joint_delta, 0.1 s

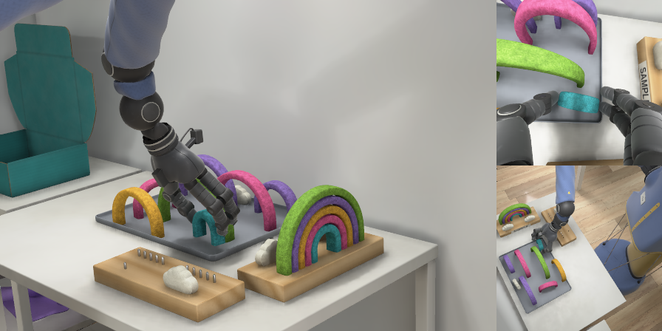R joints 116 12 -125 117 -51 -17 -103, 733 69 863, 44 12 -89, 39 -92 7, 72, tips 0 -48 176, 15 47 178, -15 47 178. Torso joints 609. Camera 280 -1357 1389, 34 90 -27, 93 -37 -6

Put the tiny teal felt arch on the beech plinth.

R524543502553503499477499t500500500i500499500m500499500
